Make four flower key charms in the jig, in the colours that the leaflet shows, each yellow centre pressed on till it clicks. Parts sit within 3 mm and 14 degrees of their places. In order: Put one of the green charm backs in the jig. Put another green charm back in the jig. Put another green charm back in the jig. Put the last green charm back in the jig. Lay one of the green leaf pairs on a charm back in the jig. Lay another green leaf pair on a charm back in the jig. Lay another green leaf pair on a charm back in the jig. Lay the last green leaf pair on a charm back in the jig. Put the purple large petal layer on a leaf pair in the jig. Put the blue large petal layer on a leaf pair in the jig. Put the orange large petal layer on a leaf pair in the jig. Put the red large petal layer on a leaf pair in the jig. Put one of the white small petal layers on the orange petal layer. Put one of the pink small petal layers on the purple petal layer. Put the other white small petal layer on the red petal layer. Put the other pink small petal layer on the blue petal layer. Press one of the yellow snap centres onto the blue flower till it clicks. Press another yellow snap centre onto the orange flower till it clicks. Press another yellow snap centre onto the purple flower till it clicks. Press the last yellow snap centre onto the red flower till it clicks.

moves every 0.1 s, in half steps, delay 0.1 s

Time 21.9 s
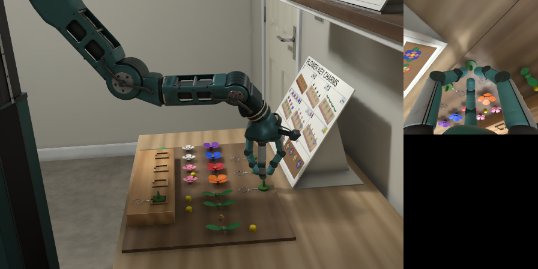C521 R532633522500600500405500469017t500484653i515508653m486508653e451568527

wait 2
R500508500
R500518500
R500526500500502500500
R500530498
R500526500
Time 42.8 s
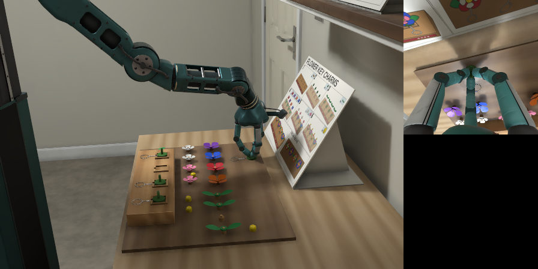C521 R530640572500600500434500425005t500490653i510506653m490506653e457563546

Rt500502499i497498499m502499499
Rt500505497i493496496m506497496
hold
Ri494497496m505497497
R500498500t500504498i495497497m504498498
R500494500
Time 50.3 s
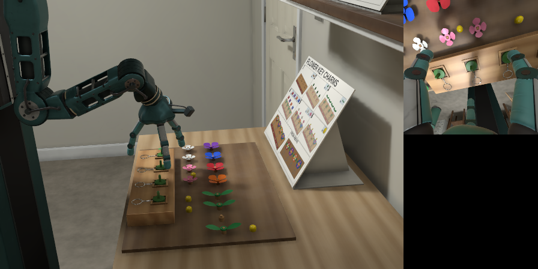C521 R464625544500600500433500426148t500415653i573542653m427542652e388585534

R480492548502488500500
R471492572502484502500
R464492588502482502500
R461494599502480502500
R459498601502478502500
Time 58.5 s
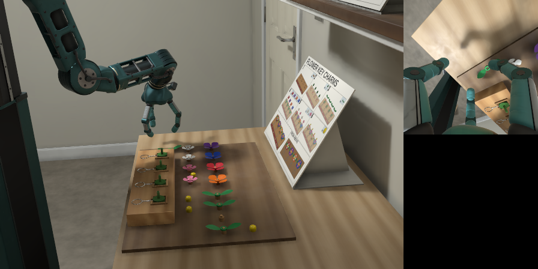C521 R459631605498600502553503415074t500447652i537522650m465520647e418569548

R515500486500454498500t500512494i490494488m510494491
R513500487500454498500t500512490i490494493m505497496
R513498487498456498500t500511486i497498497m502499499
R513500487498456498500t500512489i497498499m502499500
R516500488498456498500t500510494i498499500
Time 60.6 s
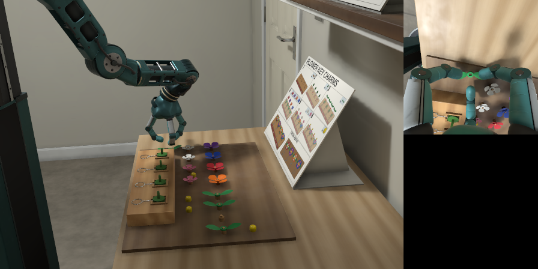C521 R466641598500600500597500475035t500474637i522513637m478513637e432563557

R500526498
R500530498
R500524500
R500516500
hold
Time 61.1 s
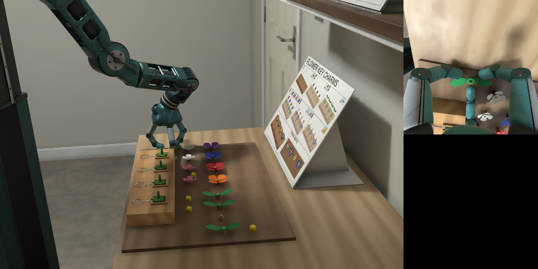C521 R466647598500600500597500474035t500474637i522513637m478513637e434562558

hold
Rt500502500i498499500m502499500
Rt500504500i496498500m504498500
hold
Rt500504500i496498500m504498500
Rt500503500i496498500m504498500
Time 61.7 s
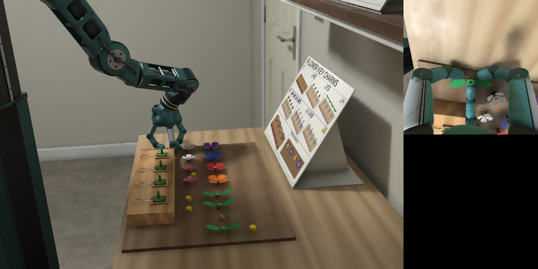C521 R466647598500600501597500474028t500477636i519511636m481511636e434561559

Rt500503500i496498500m504498500
Rt500503500i496498500m499500500
Rt500504500i496498500
R498504500t500504500i496497500
Rt500504500i496498500
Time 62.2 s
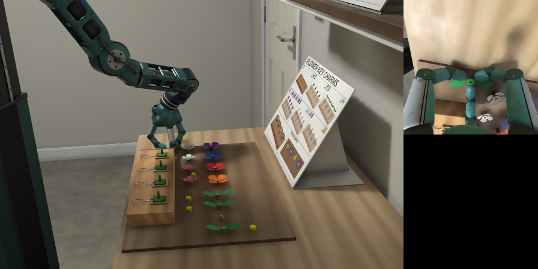C521 R466647598500600501597500474019t500483636i514508636m482511636e434561559

Rt500504500i496498500
Rt500504500i496498500
Rt500504500i496498500
Rt500504501i496498501
Rt500504501i496498501
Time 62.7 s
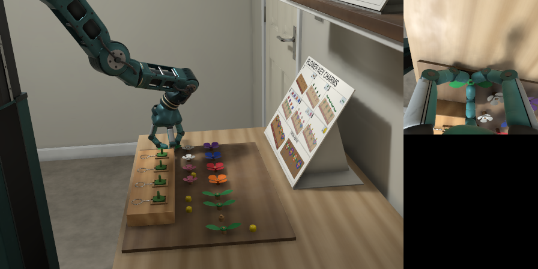C521 R466647598500600501597500474011t500489636i508505636m481511636e434561559

Rt500504501i500500501
Rt500504500
Rt500500499i498499499m501499500
R500504498t500501498i495497497m504498498
Rt500502498i494496496m506497497
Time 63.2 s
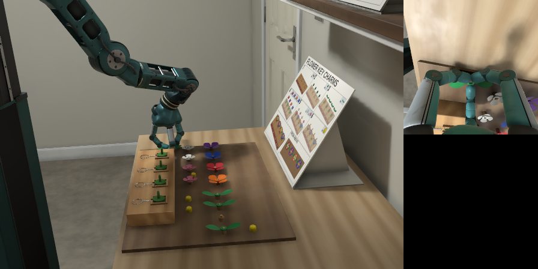C521 R465647598500600501597500474009t500491636i507504636m481511636e434561559

Rt500503498
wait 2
R500500498
R500494498
R499480496498502500500
R500466492500508500500
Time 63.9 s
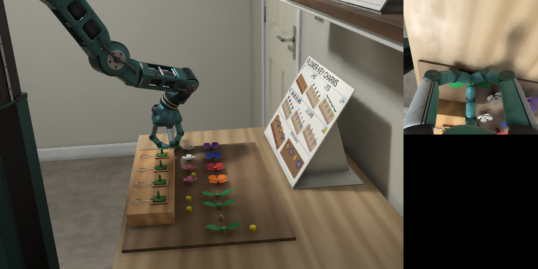C521 R466647598500600500597500474009t500491636i507504637m481511636e434562558

R500452473500524500500
R500444453500542500500
R499442433500562500500
R498446418500574500500
R499458412500582502500
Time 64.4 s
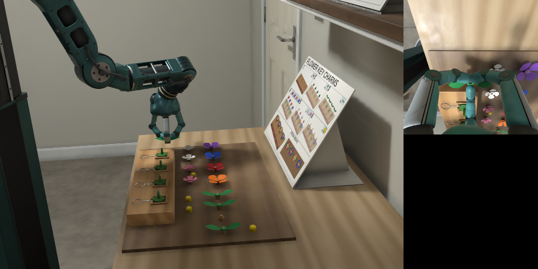C521 R466633587500600500582500443009t500491636i507504637m481511636e420569544

R498470410500584502500
R500484410498584500500
R500494410498584500500
R501500412498584500500
R499502412498582500500
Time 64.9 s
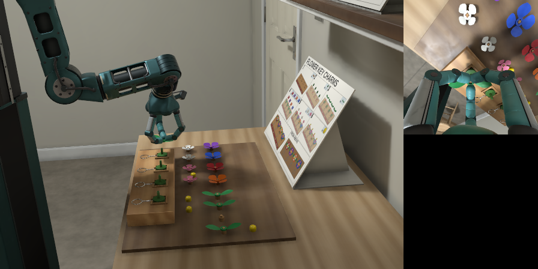C521 R466628565499600501522501403009t500491636i507504637m481511636e403572534

R500504416498578498500
R501508422498572498500
R501512438498558498500
R500514455498542500500
R500512473498524498500
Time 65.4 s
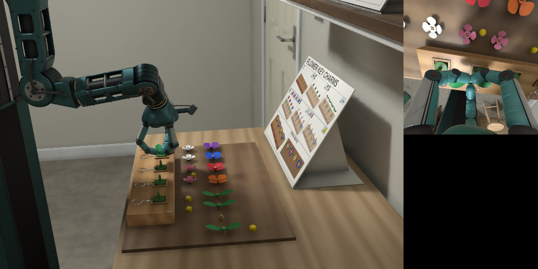C521 R465629546500600501462501408009t500491636i507504637m481511636e393572535

R501508487498512498500
R501504496
hold
R500500500500500500500
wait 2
R500504500500496498500
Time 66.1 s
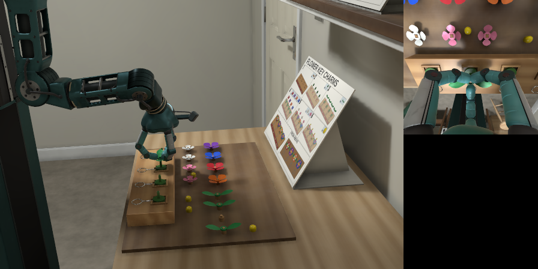C521 R466631543500600500454500411009t500491636i507504637m481511636e392572535

R500506500497492497500
R498510500
R498512500
R500516498
R500518500
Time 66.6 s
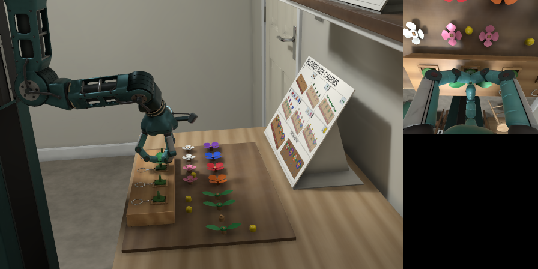C521 R466633543501600499457500410009t500491636i507504637m481511636e392572535

R500518500t500502498i496497496m503498499
R500516500
hold
R500504500
R500500500
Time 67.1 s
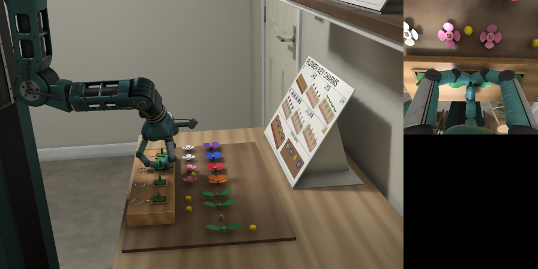C521 R466637543502600499457500410009t500491636i507504636m481511636e392572535

hold
Rt500502499i497498497m502499499
Rt500501500i499499499m501500500
Rt500499500i501500500m499500500
Rt500498500i501501500m499501500
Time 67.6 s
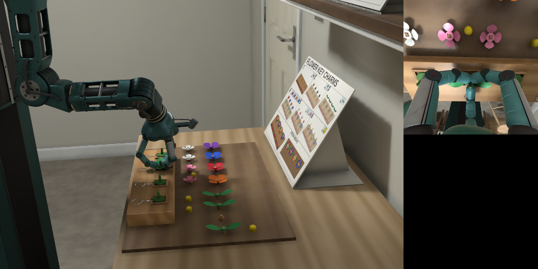C521 R466637543501600499457500410009t500491636i507504636m481511636e392572535

Rt500497500i502501500m498501500
Rt500494500i505503500m496502500
Rt500488500i512507500m492505500
Rt500486500i513508500m490506504
Rm494504502
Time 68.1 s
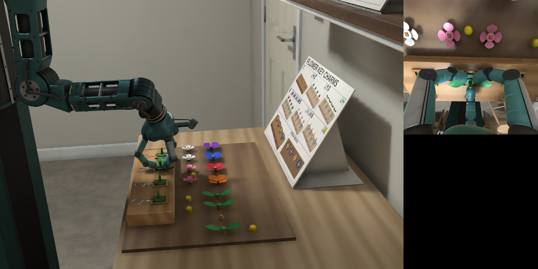C521 R466637543501600499457500410030t500479636i517510636m474515637e392572535

Rm498501500
Rm502499498
R500496500m503498498
R500492500m504498499
R500482500m504498500
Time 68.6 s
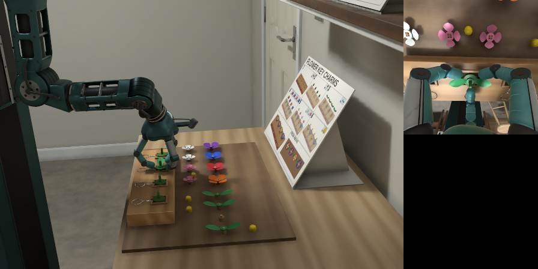C521 R466636543502600499457500410038t500474636i522513636m474515636e392572535

R502474500500498500500m504498500
R508472492500496500500
R520474481500492500500
R541482462500484500500
R561490445500476502500
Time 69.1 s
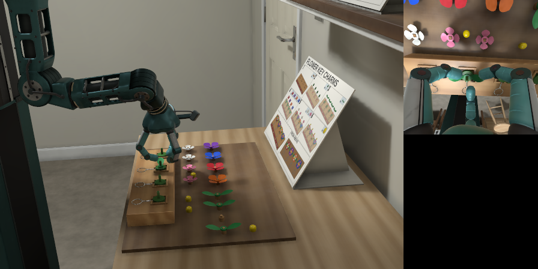C521 R470630539502600499463500407035t500474636i522513636m478513636e397572534

R577498431500472502500
R584500426500470502500
R585504423500468502500
R581510424500468502500
R575520432500472502500
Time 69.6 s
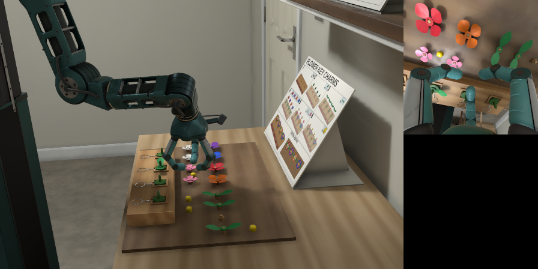C521 R490631521500600501489501401035t500474636i522513636m478513636e426568525

R565528440498476500500
R550532456498482500500
R530532471500488500500
R515522486500492500500
R505512495
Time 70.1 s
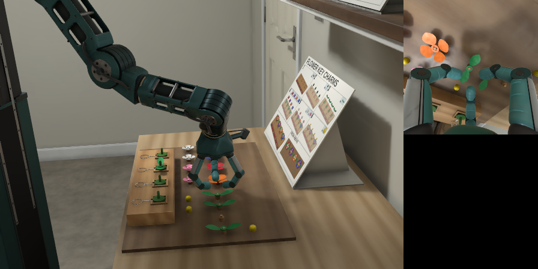C521 R502638510499600501504501400035t500474636i522513636m478513636e445557516

hold
R498502500
hold
hold
hold
hold
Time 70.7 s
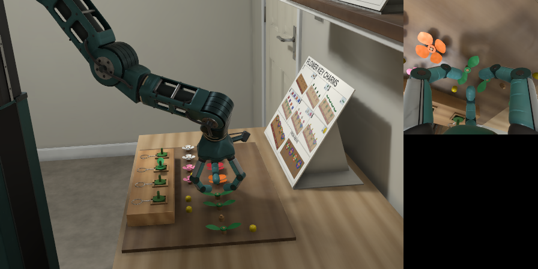C521 R502638510500600500505500400035t500474636i522513636m478513636e445557515

hold
R500508500
R500518500
R500528500
R502532502
R502528502
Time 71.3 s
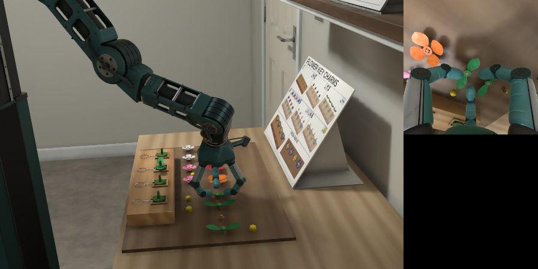C521 R501643510500600500504500400035t500474636i522513636m478513636e447555515

R500518500
hold
R500502500
hold
R500500500
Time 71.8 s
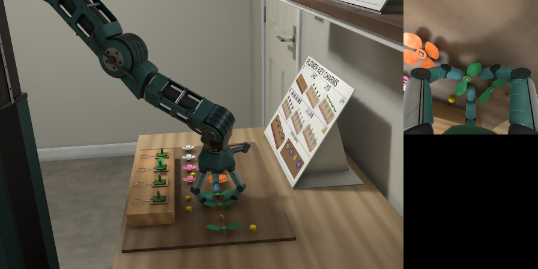C521 R502646510500600500505500400035t500474636i522513636m478513636e452552513

Rt500502500i498499500m502499500
Rt500504500i496498500m504498500
Rt500504500m504498500
Rt500504500i496498500m504498500
Rt500503500i496498500m504498500
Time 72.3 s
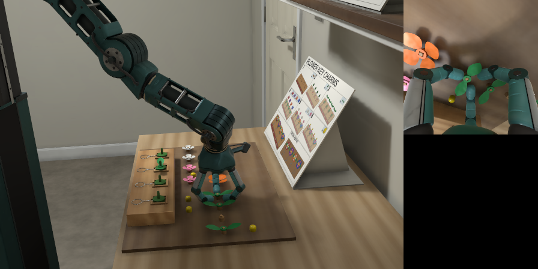C521 R502646510500600500505500400027t500478636i518511636m482511636e452552513

Rt500498500i496498500m504498500
Rt500498500i496498500m504498500
Ri496498500m504497500
Ri496498500m504497500
Ri496498500m504497500
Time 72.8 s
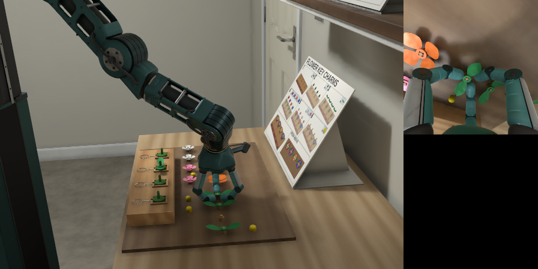C521 R502646510500600500505500400019t500476637i513508636m487508637e452552513

Ri496497500m505497500
Ri496497500m505497500
Ri496497500m505497500
Ri495497500m505497500
Ri495497500
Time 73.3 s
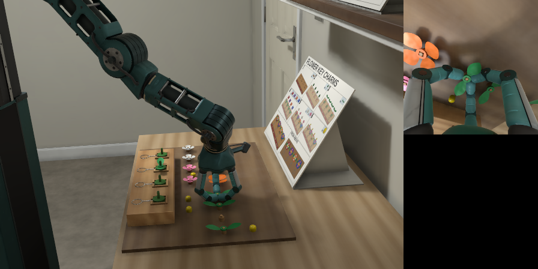C521 R502646510500600500504500400011t500476637i508505637m493504637e452552513

Rt500504499i498499498m502499498
Rt500506498i496498495m505497495
Rt500506497i495497494m506497494
Rt500506498i494496495m507496495
hold
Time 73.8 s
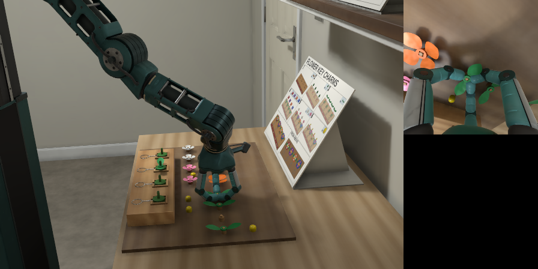C521 R502646510500600500505500400008t500479636i507504636m493504637e452552513

Rt500504499i496498498m504498497
R500498500m504498497
R500494500
R500484500m505498497
R498472500500504500500
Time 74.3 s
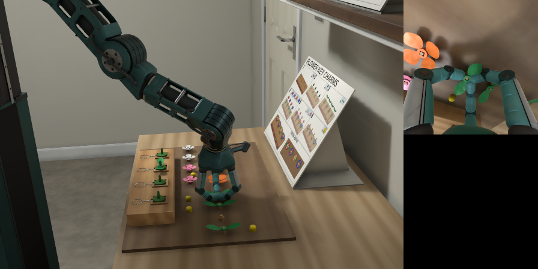C521 R502644510500600500505500400008t500479637i507504637m493504637e450553514

R486462503500516500500
R473456508500530500500t500505497i495498497m505497496
R456452512500546500500i495497497m506497496
R446452514500562500500t500506497
R436460516500572500500
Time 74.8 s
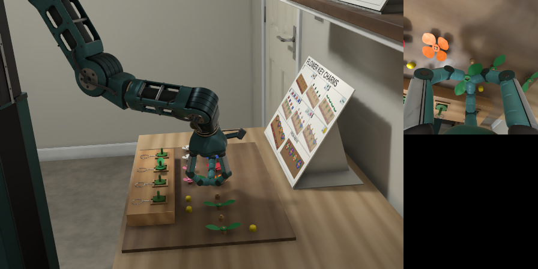C521 R494633512500600500474500404008t500479637i507504637m494504637e429566521

R435468519500576500500m506497496
R432480517500578500500m506497496
R432490517500578500500
R432498517500578502500
R435502519500576500500
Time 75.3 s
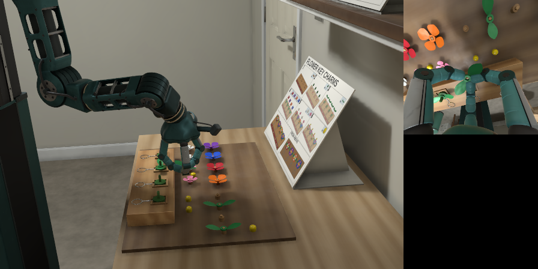C521 R477628517500600500419500442008t500479637i507504637m494504637e402572533

R440508516500570500500
R446512514500564500500
R456516512500552500500
R467518509500538500500
R481514506500524500500t500505497i495498497m505498496
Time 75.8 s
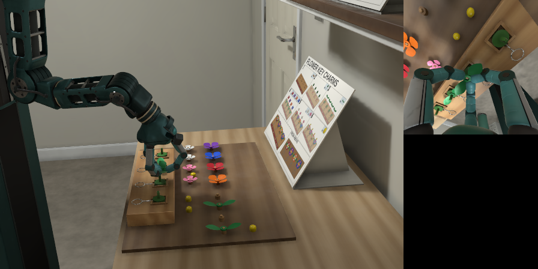C521 R464631520500600501401500489008t500479637i507504637m494504637e384571539

R490510502498512500500i496499498m504499497
R496504501498504500500i496499498m504499497
Ri496499498m505499497
R500500500i496499498m505499497
Ri496499498m505499497
Ri496499498m505499497
Ri496499498m505499497
Ri496499498m505499497
Ri496499498m505499497
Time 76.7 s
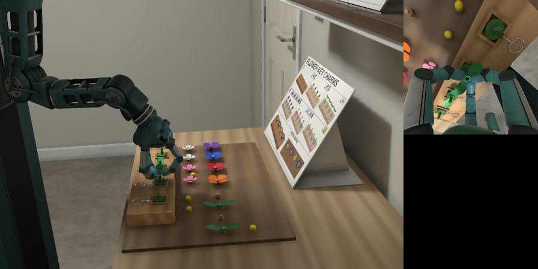C521 R463632520500600500400500495008t500479637i507504637m494504637e382571539

Ri496499498m505499497
R500500500502498500500i496499498m505499497
R500500502502494500500i496499498m505499497
R500502502502488498500i496499498m505499497
R500504502503486497500i496499498m505499497
R498506500504490499500i496499498m505499497
R500508500502496500500t500504498i496499498m505499497
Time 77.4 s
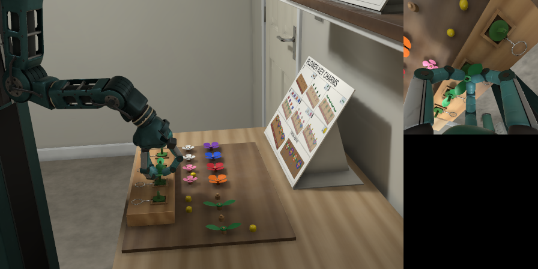C521 R463633521501600502401502487008t500479637i507504637m494504637e383571540

R500510500i496499498m505499497
R500512500i496499498m505499497
R500512500i496499498m505499497
R500512500i496499498m505499497
Ri496499498m505499497
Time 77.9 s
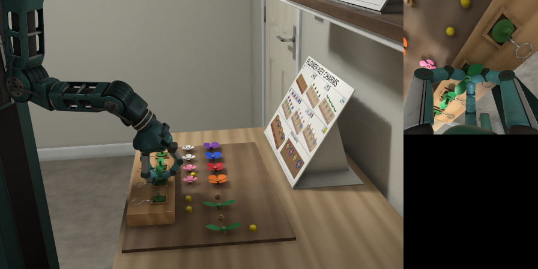C521 R463635521501600502401502486008t500479637i507504637m494504637e383571540

Ri496499498m505499497
Ri496499498m505499497
R500500500i496499498m505499497
Ri496499498m505499497
Rt500502499i498500499m502500499
Rt500499500i501500500m499500500
Rt500499500
Rt500498500i502501500m498501500
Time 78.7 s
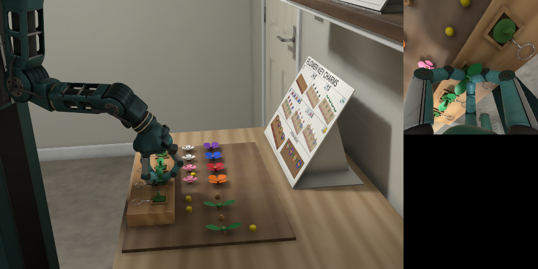C521 R463636521501600502401502486010t500478637i508505637m493504638e383571540

Rt500498500i502501500m498501500
Rt500496500i505503500m495503500
Rt500491500i513507499m487508499
Rt500493500i513507499m486508499
Rt500498499m490506499
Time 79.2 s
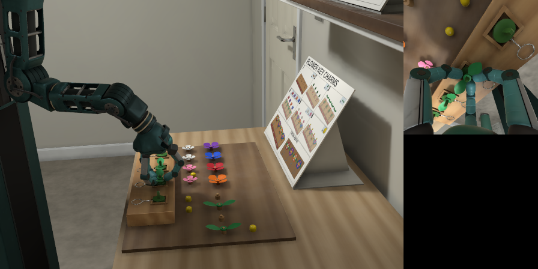C521 R463636521501600502401502486026t500471637i516509637m485509637e383571540

Rt500503499
R500498500t500505499
R500494500
R500484500t500502500
R500476500
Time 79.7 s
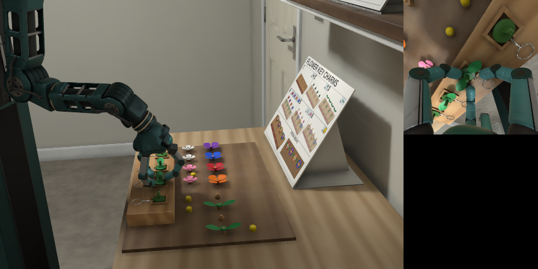C521 R463635521501600502401502486035t500474636i523513636m478513636e383571540

R505470497500498500500
R515468493500494500500
R537474481498488500500
R559484470498482500500
R581494459498476500500
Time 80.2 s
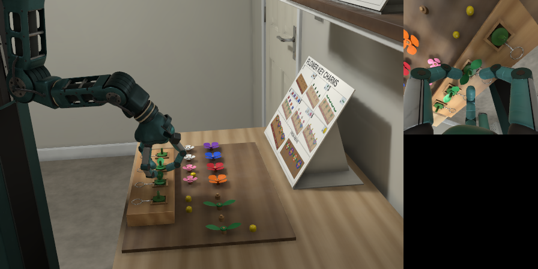C521 R466629519502600502402502482035t500474636i523513636m478513636e387571539

R592498453498472500500
R596506452498470500500
R594514452498470500500
R585524456500474500500
R574532463500478500500
